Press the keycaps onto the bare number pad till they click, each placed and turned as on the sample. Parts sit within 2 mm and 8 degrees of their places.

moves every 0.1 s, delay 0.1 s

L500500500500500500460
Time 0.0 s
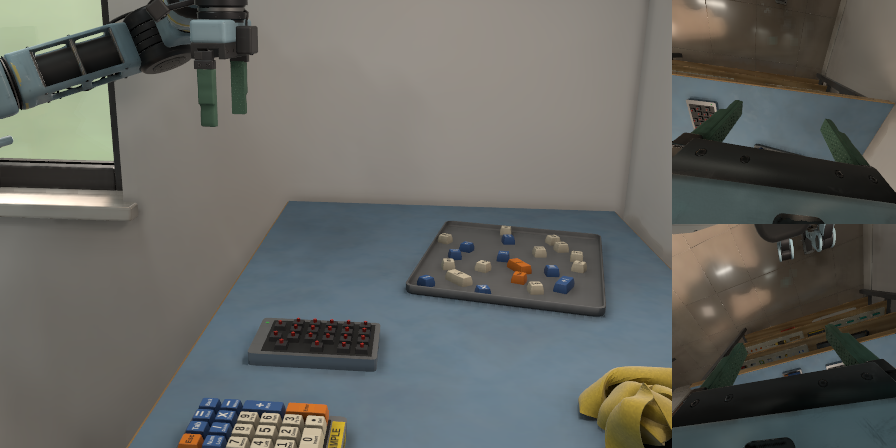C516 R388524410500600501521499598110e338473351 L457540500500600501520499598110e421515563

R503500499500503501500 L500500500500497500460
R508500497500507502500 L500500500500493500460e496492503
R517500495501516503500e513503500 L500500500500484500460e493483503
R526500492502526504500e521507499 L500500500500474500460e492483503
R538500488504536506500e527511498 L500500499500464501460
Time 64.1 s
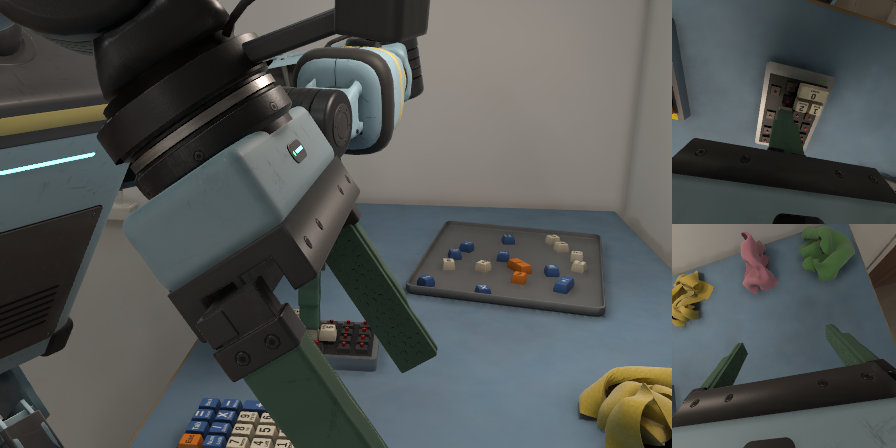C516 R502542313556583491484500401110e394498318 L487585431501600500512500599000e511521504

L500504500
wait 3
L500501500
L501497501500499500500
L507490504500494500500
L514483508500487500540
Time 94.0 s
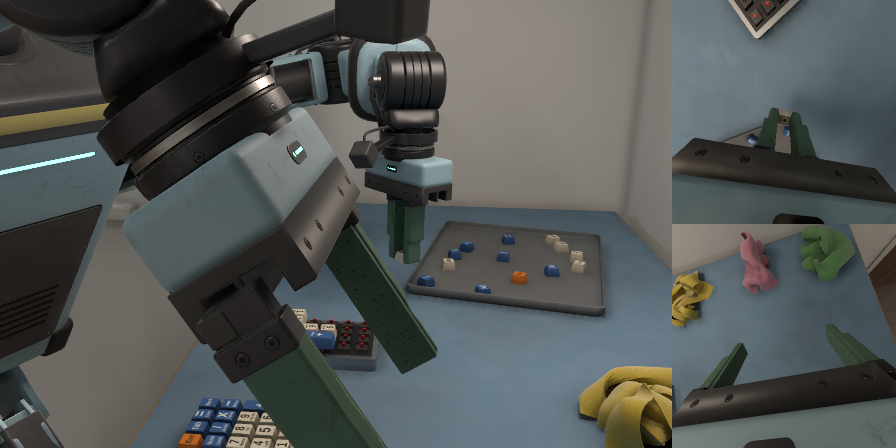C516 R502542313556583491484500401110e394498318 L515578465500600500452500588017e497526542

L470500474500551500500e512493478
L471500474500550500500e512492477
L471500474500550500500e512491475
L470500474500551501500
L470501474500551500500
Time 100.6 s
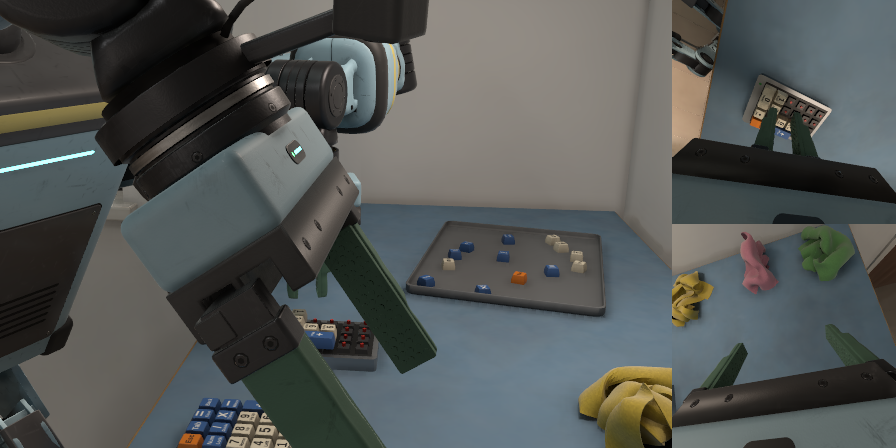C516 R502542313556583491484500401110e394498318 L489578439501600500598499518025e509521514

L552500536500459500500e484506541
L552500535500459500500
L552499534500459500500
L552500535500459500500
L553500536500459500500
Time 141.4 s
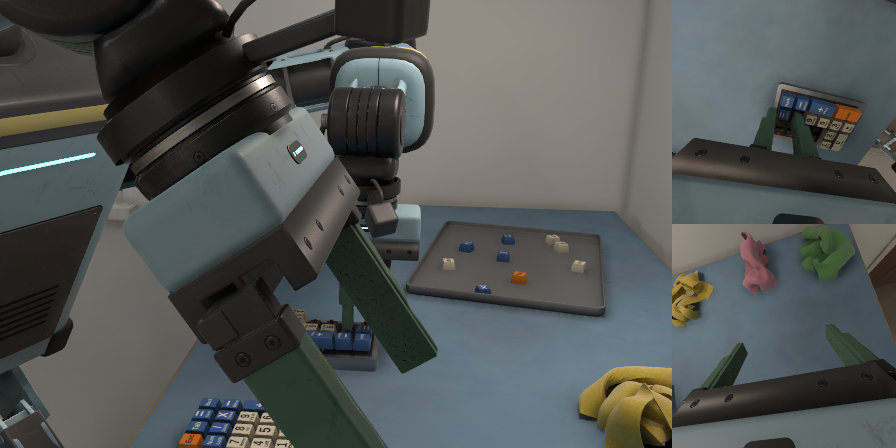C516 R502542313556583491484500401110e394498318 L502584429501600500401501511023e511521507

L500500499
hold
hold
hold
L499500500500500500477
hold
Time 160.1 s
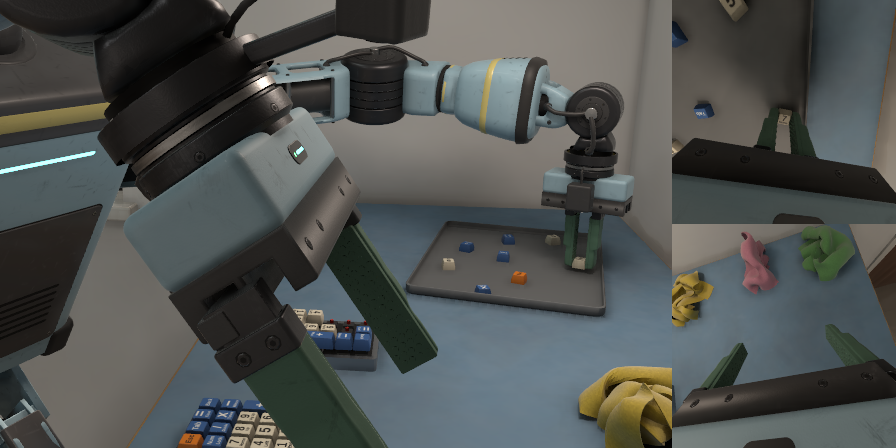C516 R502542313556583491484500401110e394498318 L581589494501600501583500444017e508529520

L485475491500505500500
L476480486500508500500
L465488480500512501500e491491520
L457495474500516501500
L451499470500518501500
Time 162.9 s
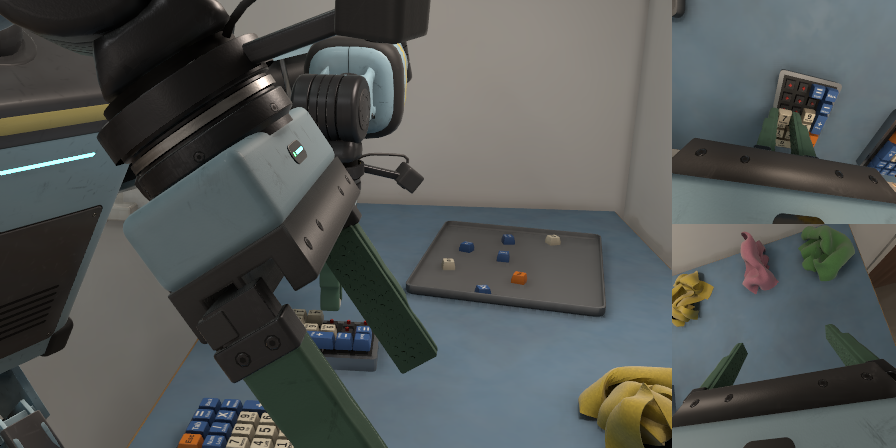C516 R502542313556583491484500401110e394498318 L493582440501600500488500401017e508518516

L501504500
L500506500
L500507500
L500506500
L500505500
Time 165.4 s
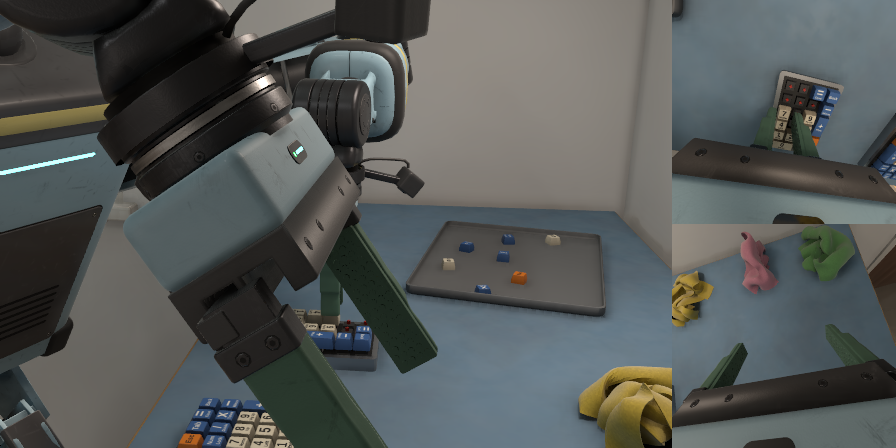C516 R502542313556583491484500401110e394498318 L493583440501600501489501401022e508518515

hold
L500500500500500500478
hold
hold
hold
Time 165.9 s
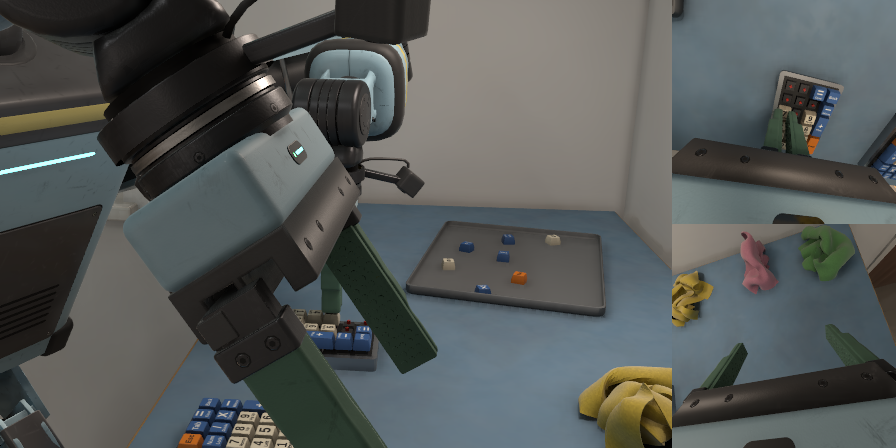C516 R502542313556583491484500401110e394498318 L493583440501600501489501401007e508518515

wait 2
L500501500
L500502500
L500503500
L500504500
L500505500
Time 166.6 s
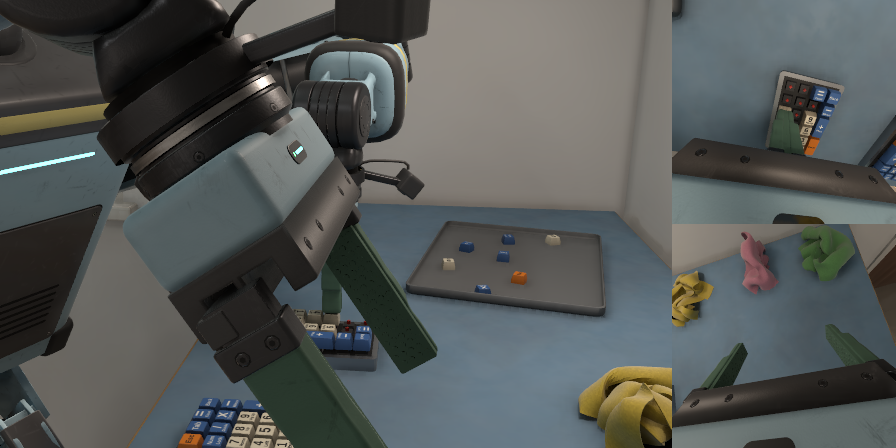C516 R502542313556583491484500401110e394498318 L493584440501600501489501401000e508518515

L500504500
L501504500
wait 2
L501500500
L501496501500502500500
L504488505499508500500
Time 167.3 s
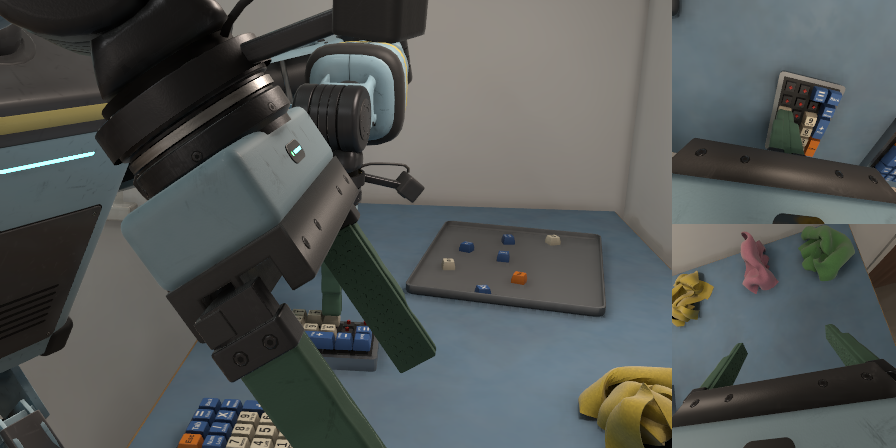C516 R502542313556583491484500401110e394498318 L493585440501600501488501401000e508518515

L507482511499517500525
L513485519500528500500
L518491524500538500500
L521496527500543500500e489508531
L522499528500545500500e488509530
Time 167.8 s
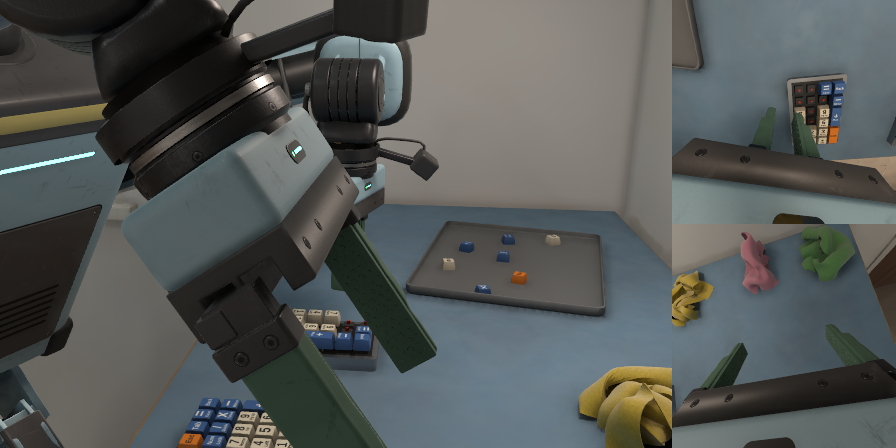C516 R502542313556583491484500401110e394498318 L499578447501600500450500413025e505520525

L522499529500545500500e487510529
L521500529500545500500e487512526
L521500528500545500500e487511524
L522501528500546500500e487509521
L522500528500546500500e487508520
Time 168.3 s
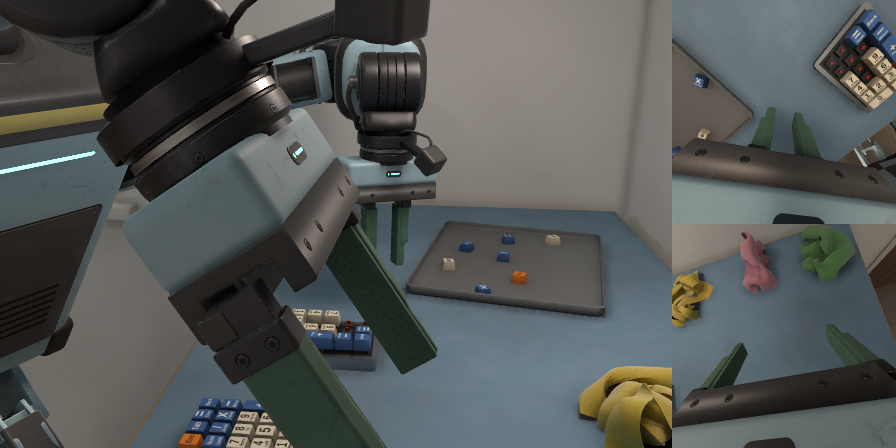C516 R502542313556583491484500401110e394498318 L510578463500600500402500478025e498525540

L521500529500545500500e487508518
L521501529500545500500e487506517
L522502529500545499500
L522504528500546499500
L521506528500546499500
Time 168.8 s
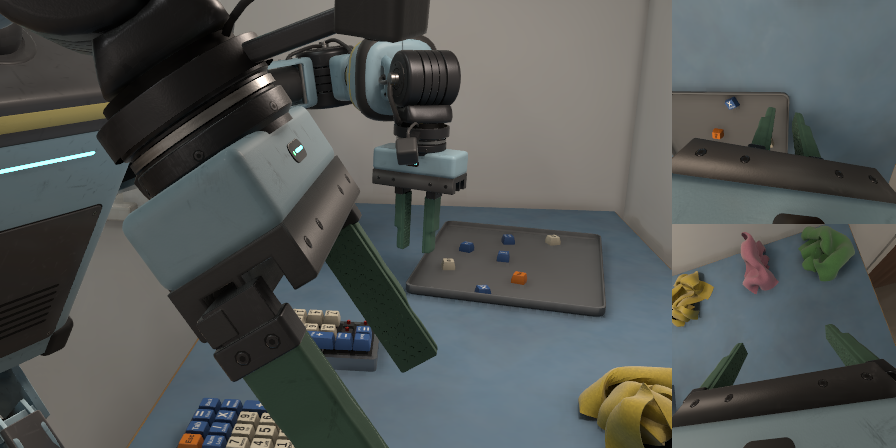C516 R502542313556583491484500401110e394498318 L522578478500600500419500558025e491529549

L522509528500546499500
L522512528500545499500
L518514524501538499500
L514512518501529499500
L508508511500517500500
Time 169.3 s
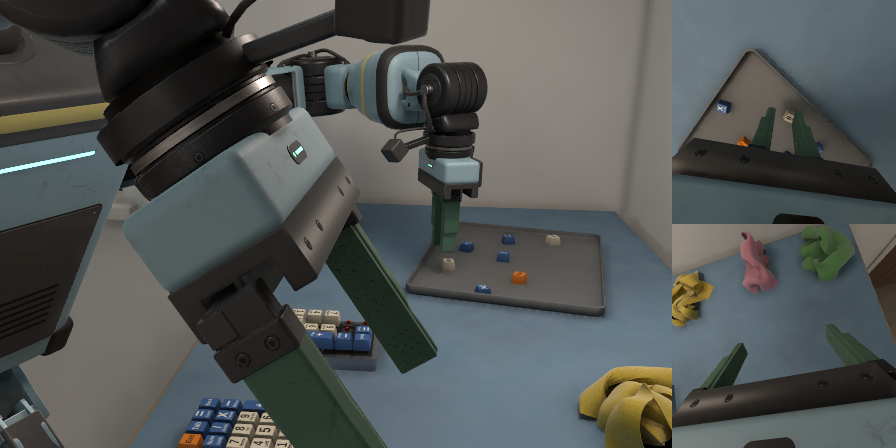C516 R502542313556583491484500401110e394498318 L533583493500600501486500599025e486533555

L504505505500508500500
hold
hold
hold
hold
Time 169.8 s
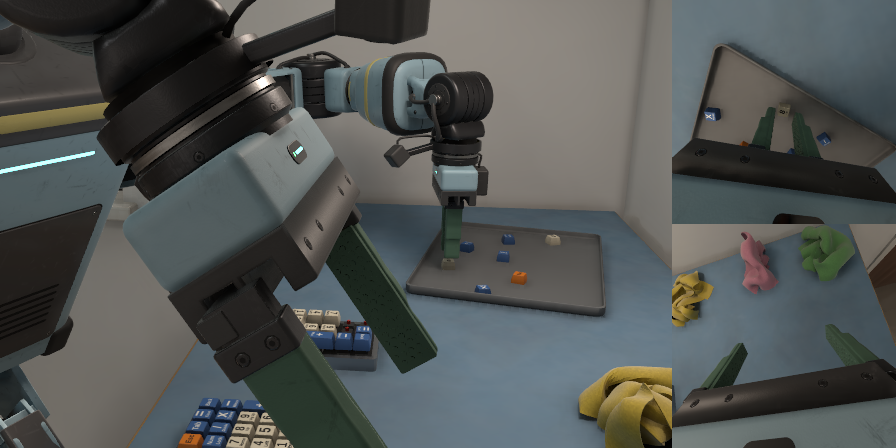C516 R502542313556583491484500401110e394498318 L536586496500600501503499600025e485534555

hold
L499501500500501500500
L499503499500502500500
L499506500500502500500
L500507500500502500500
L500508500
L500508500
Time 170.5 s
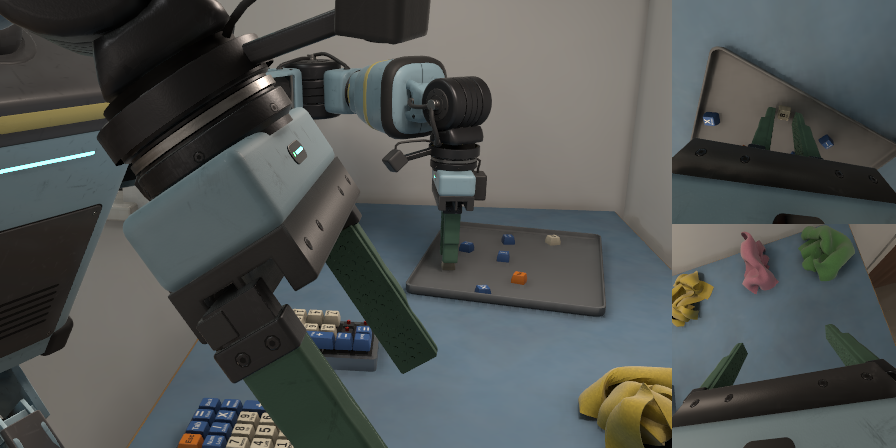C516 R502542313556583491484500401110e394498318 L535588496500600501506499600025e485534556

L500506500
L500504500
hold
hold
L500500500500500500489
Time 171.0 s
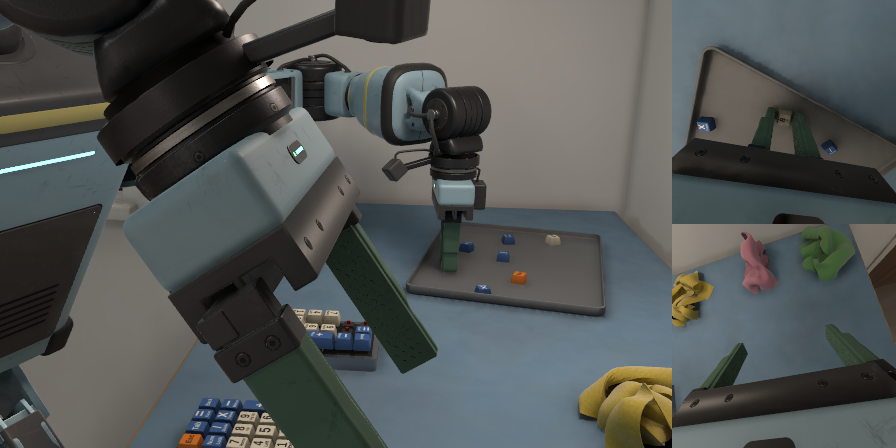C516 R502542313556583491484500401110e394498318 L535591496500600501506499600025e485535555

hold
hold
L500500500500500500494
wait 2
L500495500
L500490500
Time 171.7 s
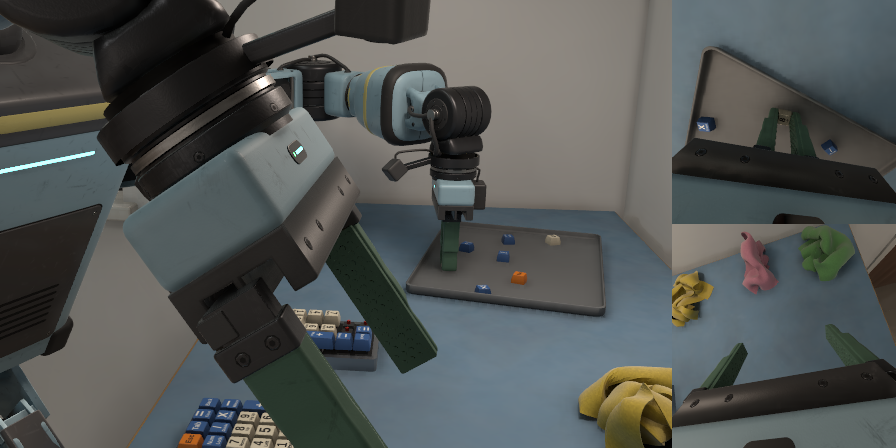C516 R502542313556583491484500401110e394498318 L535591496500600501506499600018e485535555

L499482498500499500500
L496476495500497500500
L491475488500491500500
L485480479500485500500
Re499500500 L478488468500478500500e510490489
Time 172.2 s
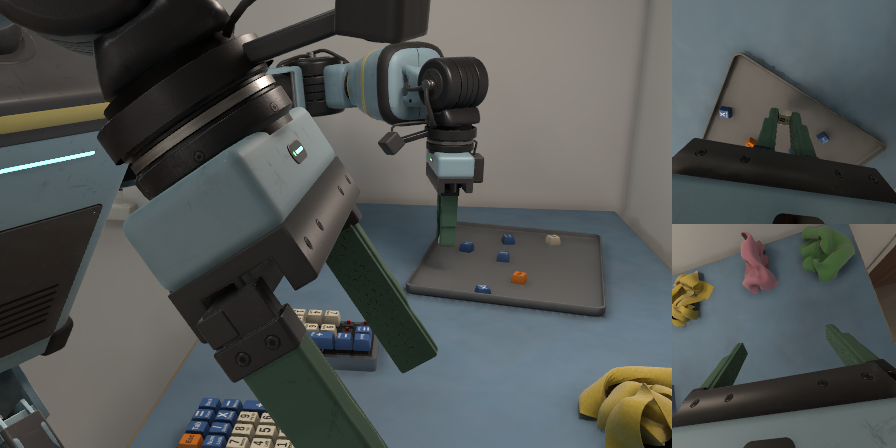C516 R502542313556583491484500401110e394498318 L533580492501600501496499600018e486533555

L472495460500472501500
L468498454500467501500
L466500452500465501500
L466500451499464500500
L466501451499464500500e522485464
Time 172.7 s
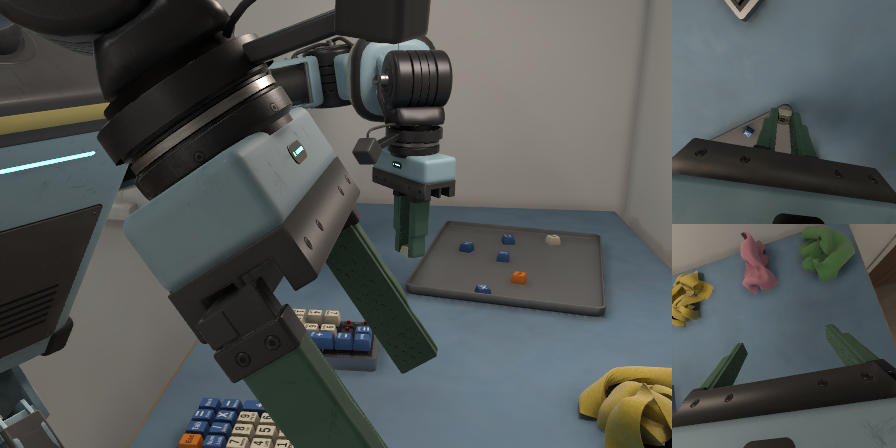C516 R502542313556583491484500401110e394498318 L517578469501600501443499582018e494528545

L465503451500465500500e522482461
L466504451500465500500
L469506454499467500500
L472508460499470500500
L478507469500476500500
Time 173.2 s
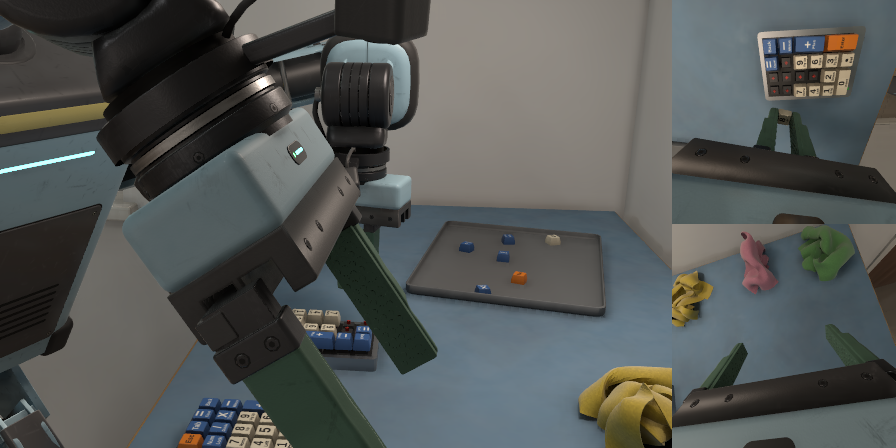C516 R502542313556583491484500401110e394498318 L499580443501600501406501533018e506520523

L484506478500483500500
L491504487499491500500e502495484
L497502495499496500500e500496494
L500500499
hold
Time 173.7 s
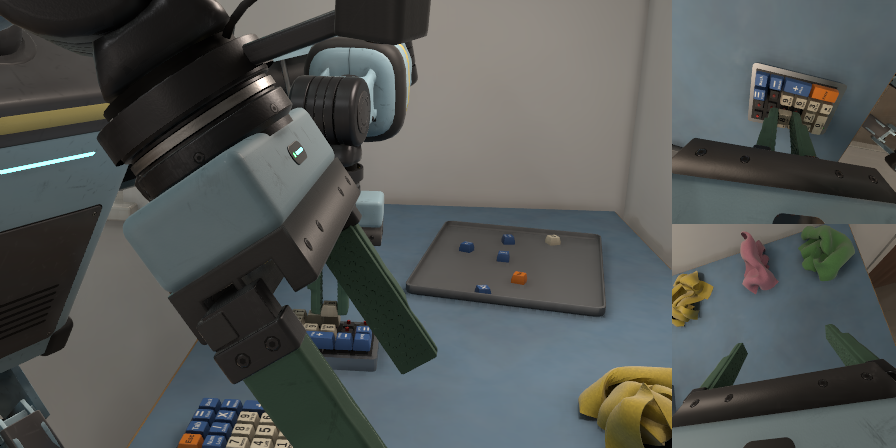C516 R502542313556583491484500401110e394498318 L493582435501600501401501512018e509518510

hold
L500500500
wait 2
L500501500
L500502500
L500503500
L500504500
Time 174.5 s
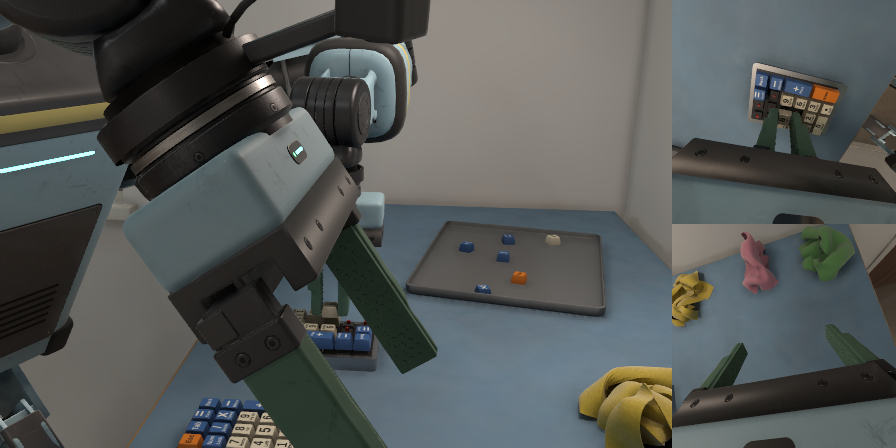C516 R502542313556583491484500401110e394498318 L493583435501600500401501512018e510518510

L499506500
L499507500
L500506500
L501505500
L500503500
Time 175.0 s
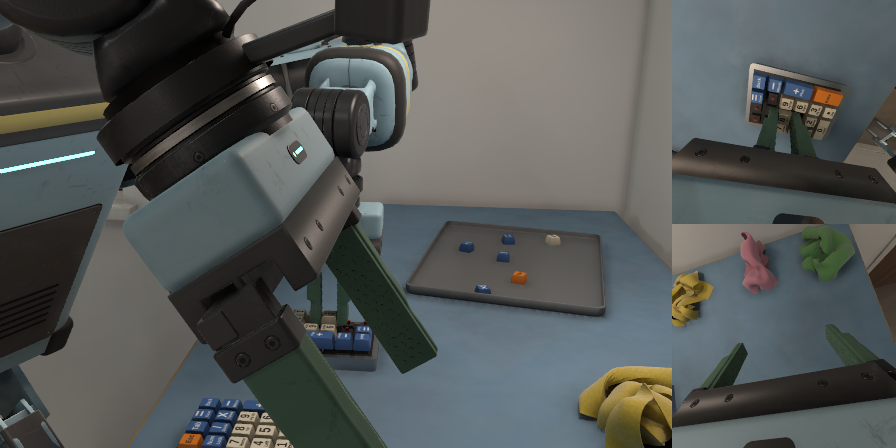C516 R502542313556583491484500401110e394498318 L493586435501600501401501512018e510520510

L500502500
hold
hold
hold
L500500500500500500514
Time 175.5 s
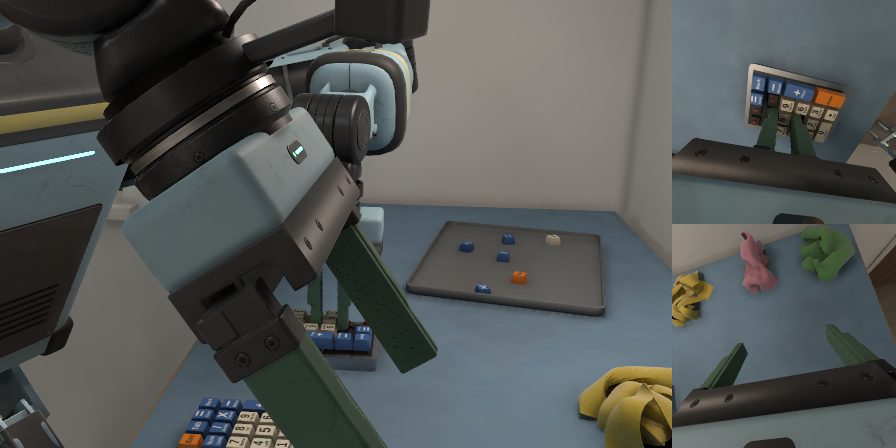C516 R502542313556583491484500401110e394498318 L493587435501600500401501512018e510520510

L500500500500500500505
hold
hold
L500498500
L500495500
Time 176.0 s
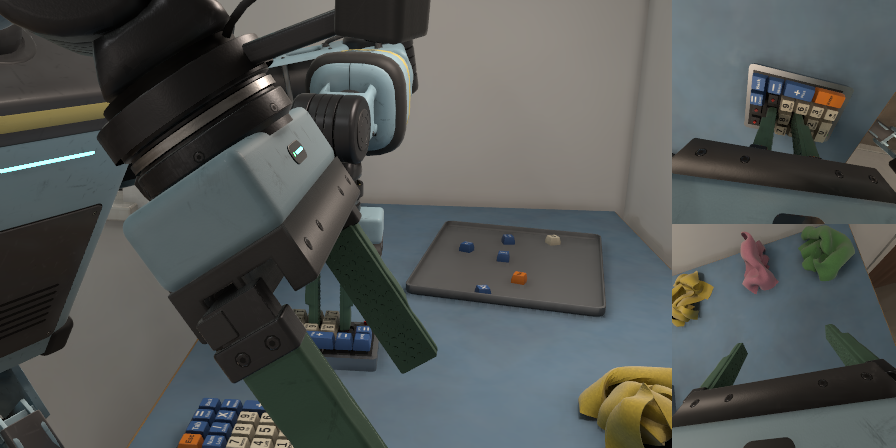C516 R502542313556583491484500401110e394498318 L493587435501600500401501512023e510520510

L500493500
L500493500
L500495500
L500497500
hold
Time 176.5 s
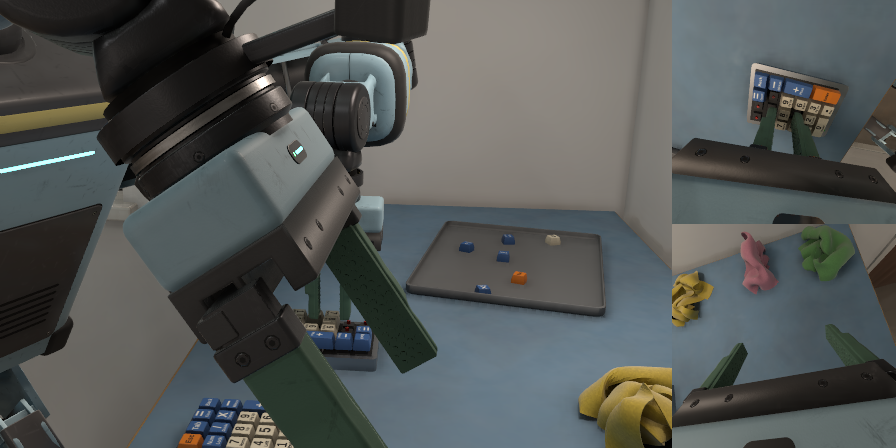C516 R502542313556583491484500401110e394498318 L493584435501600500401501512023e510519510

L500500500
hold
L500500500500500500477
hold
hold
hold
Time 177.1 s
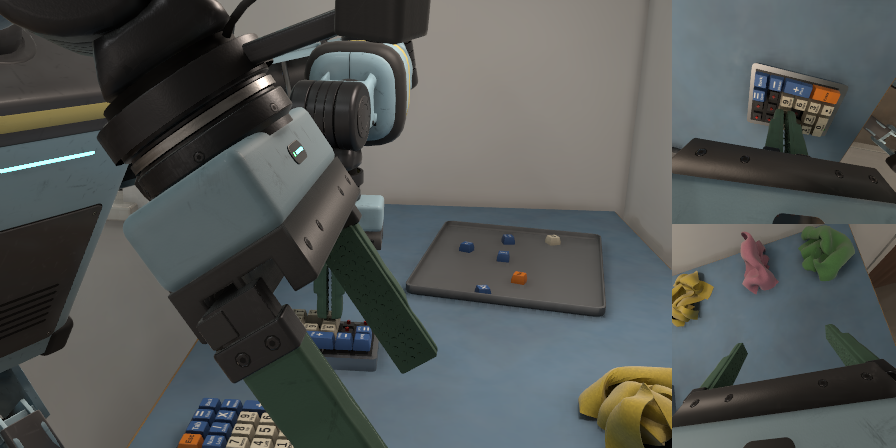C516 R502542313556583491484500401110e394498318 L493583435501600500401501512000e510519510

L500501500
L500502500
L500503500
L500505500
L500505500
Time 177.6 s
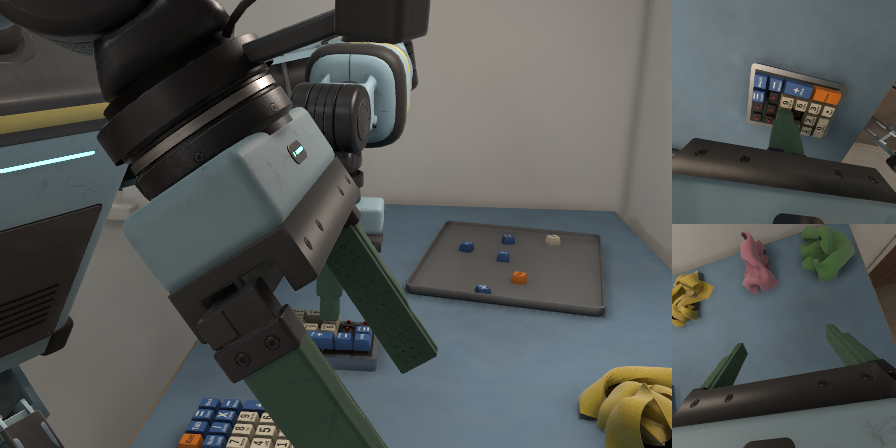C516 R502542313556583491484500401110e394498318 L493584435501600500401501512000e510519510

L500504500
L500504500
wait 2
L500501500
L501497502501499500500
L505489507500496500500
L511482514500492500525
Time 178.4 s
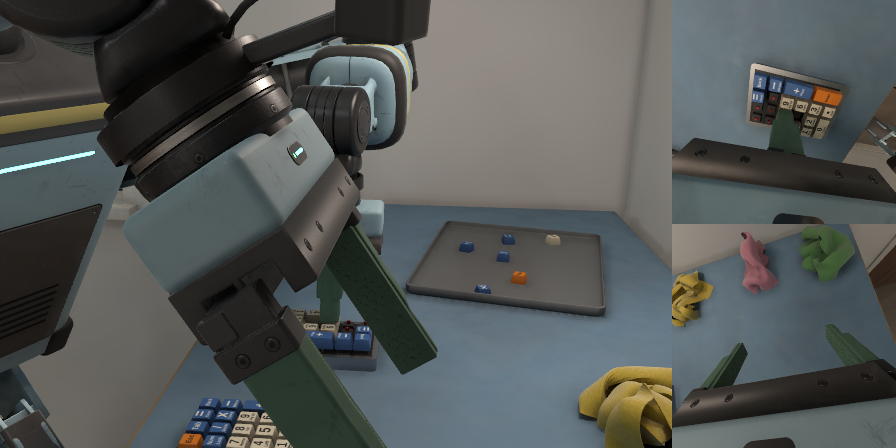C516 R502542313556583491484500401110e394498318 L493584435501600501401501511000e510520510

L519484525500487500500e491497532
L527489534500482500500e487500541
L533495542500478500500
L538499547500475500500
L540500549500474500500
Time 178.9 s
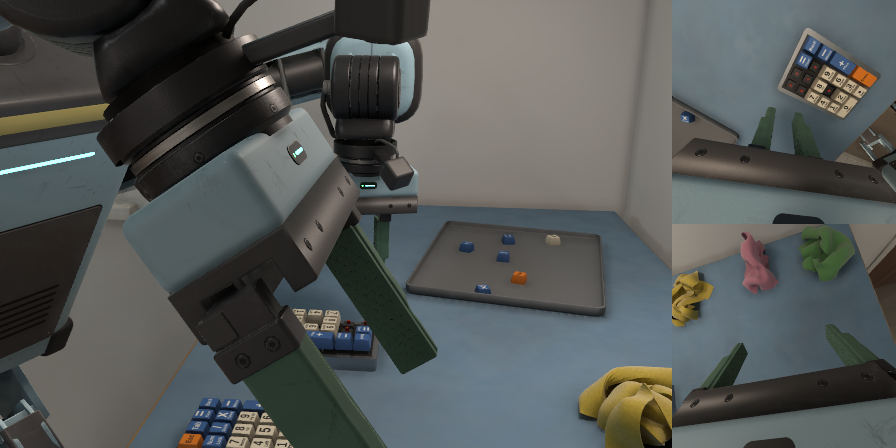C516 R502542313556583491484500401110e394498318 L505578450501600501401501484025e504520528

L539500549500473500500
L539500548500473500500
L539501549501474500500e481509526
L540501549501474500500e483506521
L540500549500473499500
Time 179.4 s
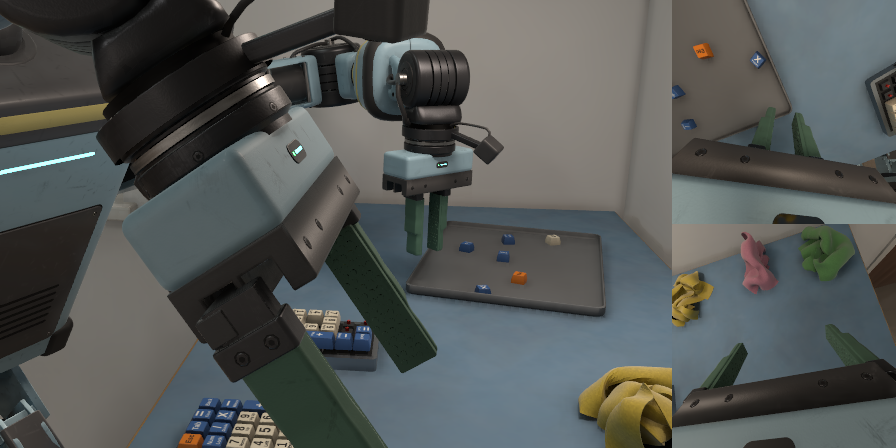C516 R502542313556583491484500401110e394498318 L524578474500600500418500442025e493528547

L540501549500473500500
L540501549501474500500
L540504549501474500500
L539507548501474499500
L538510546501475499500
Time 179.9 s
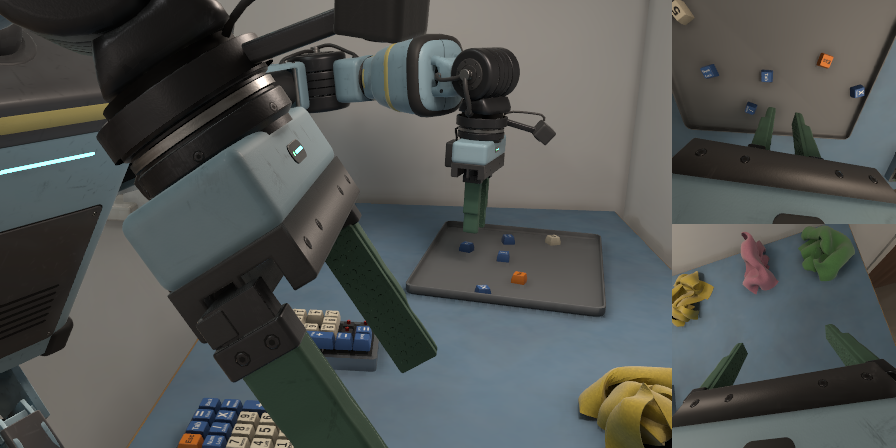C516 R502542313556583491484500401110e394498318 L547579504499600500460500408025e488531553

L535513542501477499500
L528513532501482499500
L520510523500487499500e506497493
L512507512500493499500
L506504505501497499500
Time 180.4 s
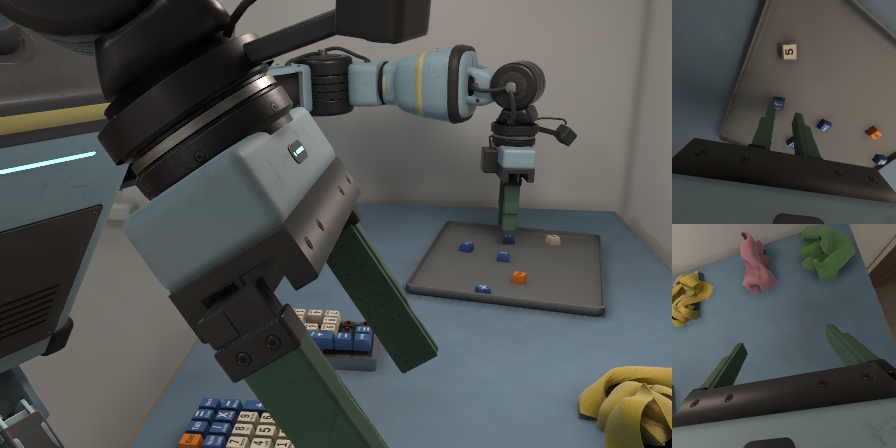C516 R502542313556583491484500401110e394498318 L563585524499600501497501400025e490532551

hold
hold
hold
hold
hold
L500502500
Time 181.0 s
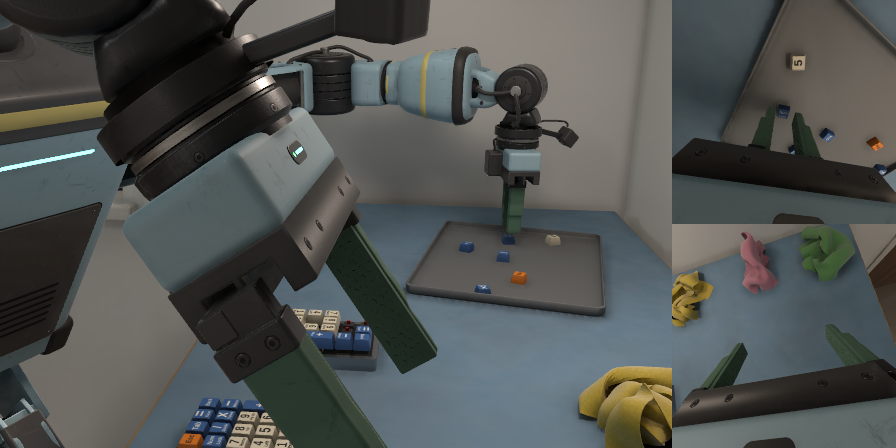C516 R502542313556583491484500401110e394497318 L564586525500600501500501400025e490531550

L500503500499501500500
L500506500499502500500
L500508500500502500500
L500509500
L500508499
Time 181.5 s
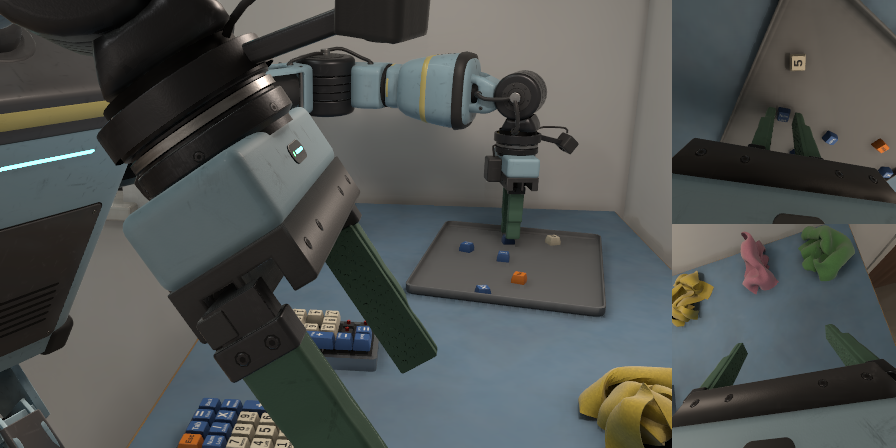C516 R502542313556583491484500401110e394497318 L564589525500600501497501400025e490532550

L500506500
L500503500
L500501500
hold
L500500500500500500489
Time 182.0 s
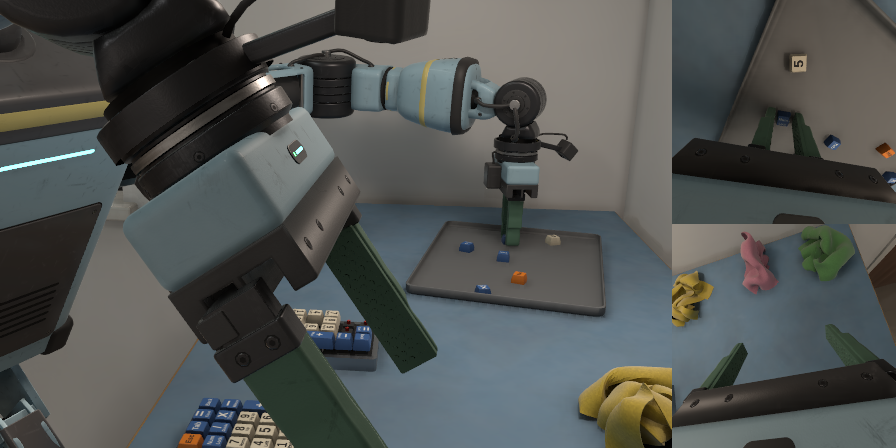C516 R502542313556583491484500401110e394497318 L564591525500600501497501400025e490532550

hold
hold
L500500500500500500494
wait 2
L500496500
L500489499
L498480497
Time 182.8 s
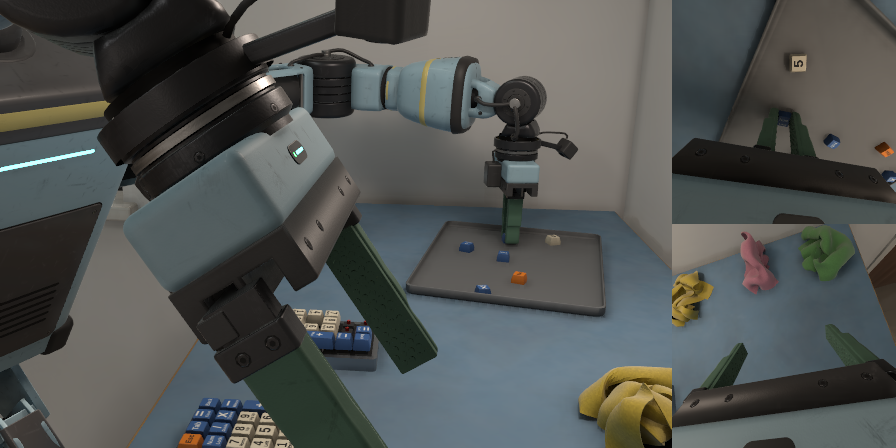C516 R502542313556583491484500401110e394497318 L564589525500600501497501400017e490532550

L495474494
L489475486
L481482477500501500500
L473490466
L467496457500502501500
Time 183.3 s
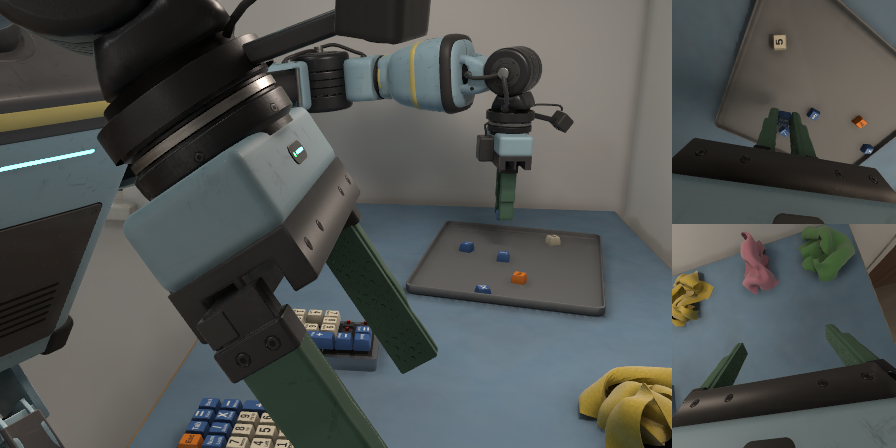C516 R502542313556583491484500401110e394497318 L558578517501600501497501400017e489531552

L463499452
L462500451500502501500
Re500500501 L461500450e505494495
Re500503499 L461501449499501501500e508491491
L461500449499501501500e512492486
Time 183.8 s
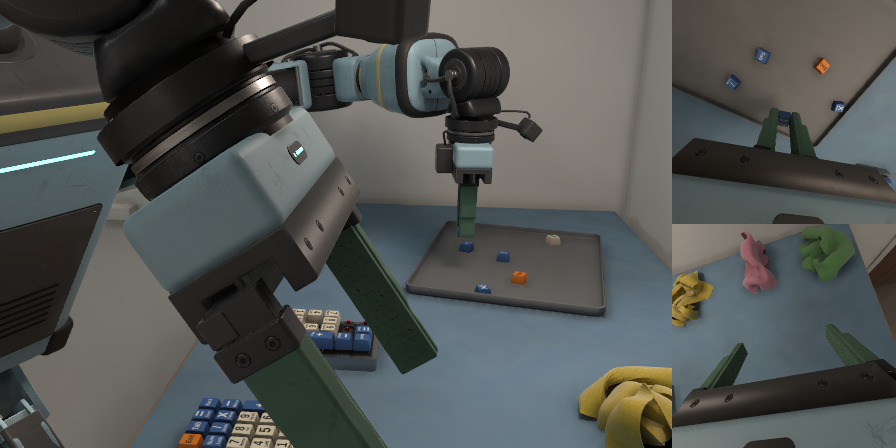C516 R502542313556583491484500401110e394497318 L540578494501600501494502400017e489530552

L461500449500502501500e515491482
L461501449500502500500e517489478
L461501449e519486472
L461502449499502501500e520486467
L462504450e521487460
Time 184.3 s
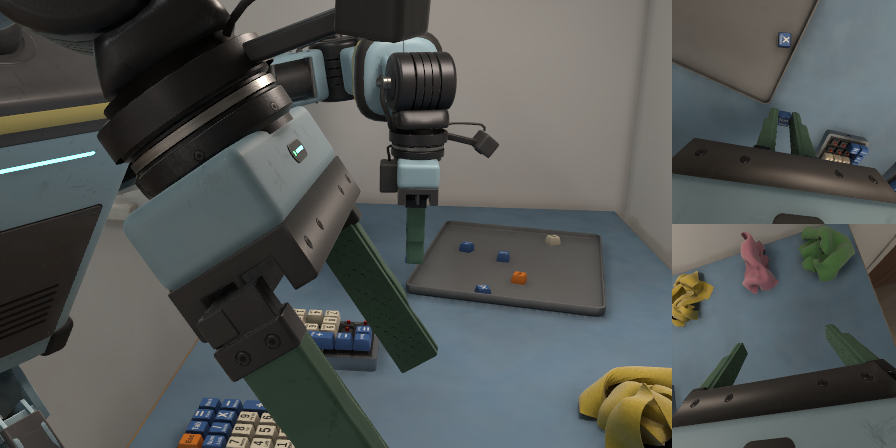C516 R502542313556583491484500401110e394498318 L520578467501600501492501400017e497525541

L464506453e519487458
L467507456500501500500
L474507466
L482506475499501500500
L490505486
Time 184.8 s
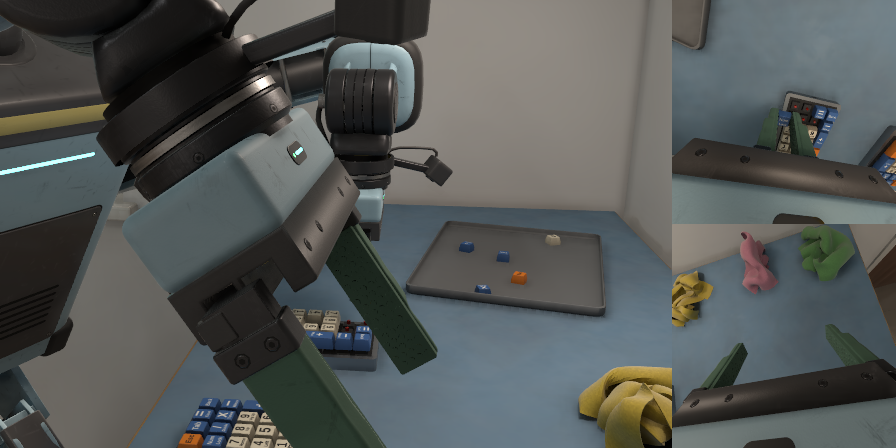C516 R502542313556583491484500401110e394498318 L500581442501600501489501401017e507518520

L496503494
L499501498
hold
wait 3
L500501501
L500502500
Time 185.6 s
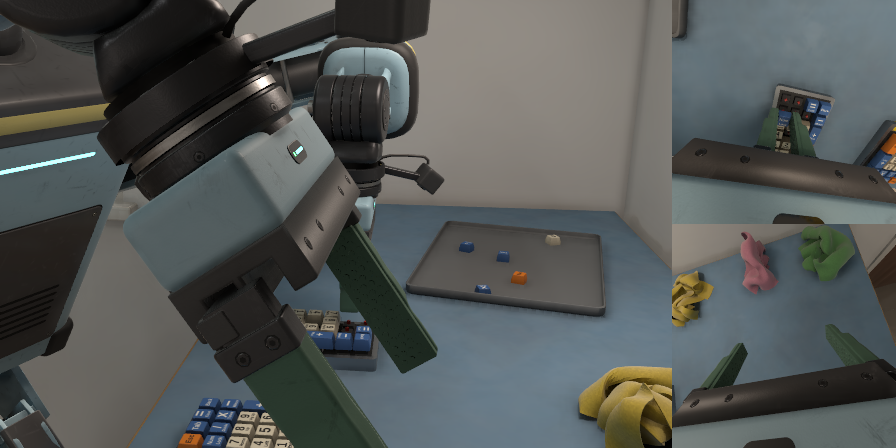C516 R502542313556583491484500401110e394498318 L499582439501600500489500401017e508518516

L500503500
L500504500
L500506500
L500506500
L500506500
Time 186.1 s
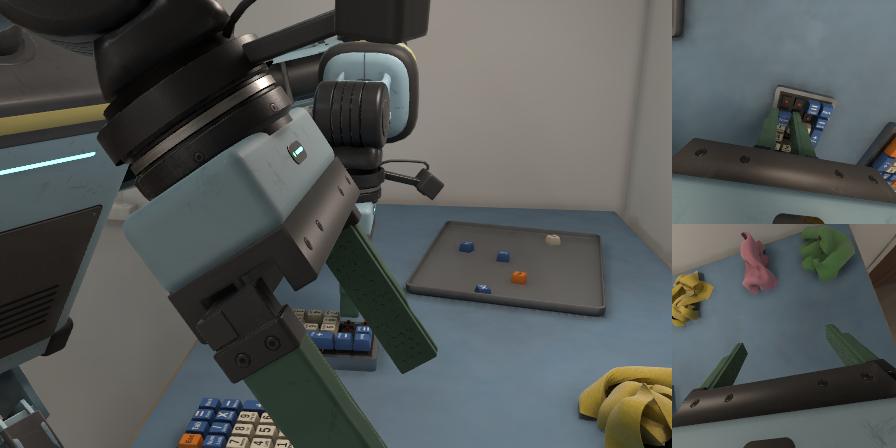C516 R502542313556583491484500401110e394498318 L499584439501600500489500401017e508519516

L500505500
L500504500
hold
hold
L500500500
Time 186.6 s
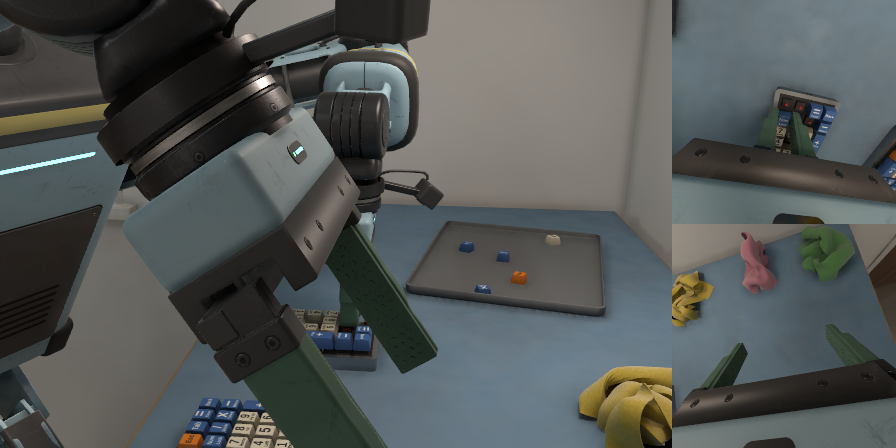C516 R502542313556583491484500401110e394498318 L499587439501600500489500401017e509521516

hold
hold
L500500500501500500514
L500500500501500500505
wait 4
L500498500
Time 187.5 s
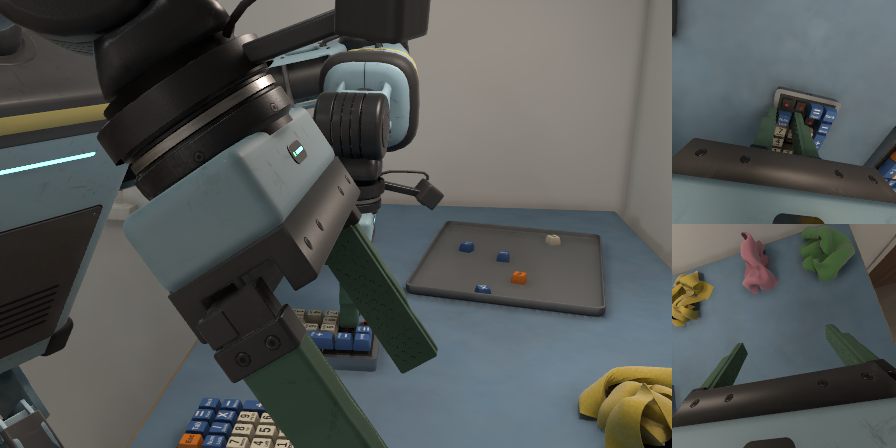C516 R502542313556583491484500401110e394498318 L499587439501600501489501401022e509520515

L500495500
L500493500
L500493500
L499495500
hold
